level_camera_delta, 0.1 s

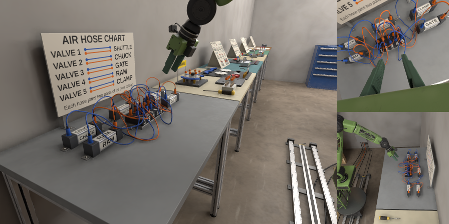R 5 141 764, -40 86 30, 60 0 80, 44. Base. Camera 371, 0 37 93, 100 -1 0

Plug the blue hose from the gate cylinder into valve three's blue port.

R519479492500498500536 B500500500
